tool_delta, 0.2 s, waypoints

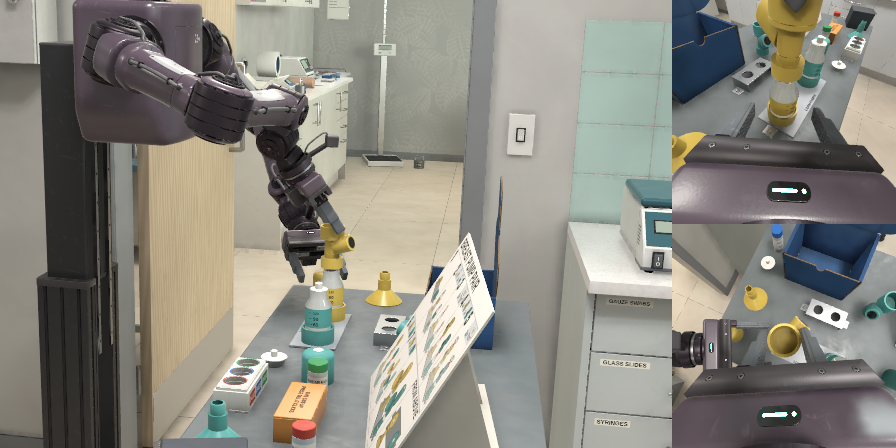R 7 410 1823, 53 83 18, 33 0 -94, 47. L -13 528 1872, 30 44 -85, -94 0 -33, 82. Base. Camera 1471, 1 22 98, 100 -3 0

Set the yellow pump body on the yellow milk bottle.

R500499501500500501495 L500500500 B500500500
